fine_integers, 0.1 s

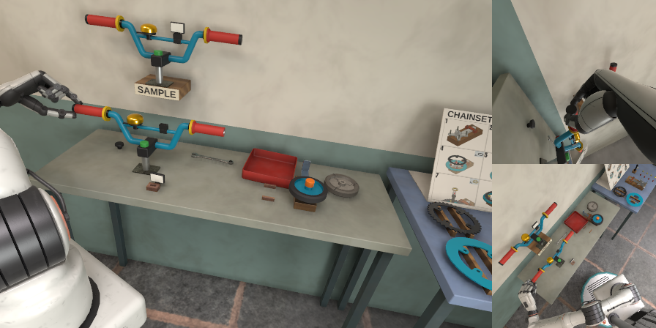R 464 561 970, 67 -54 -51, 73 34 59, 13, tips 23 43 176, 22 90 178, 9 65 89, -15 61 79, -31 60 72. Base. Camera -29 -403 1377, 74 42 -52, 54 -83 10
46433,56075,97045,13905,15848,437,1331,2277,4266,17649,2183,9005,17817,937,6450,8855,-1477,6089,7948,-3141,5974,7234,0,0,0

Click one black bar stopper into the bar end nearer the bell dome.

46413,55983,97045,13923,15830,414,1675,2244,3994,17659,2140,9293,17826,932,6455,8850,-1512,6140,7910,-3075,5964,7233,-2,-3,-3
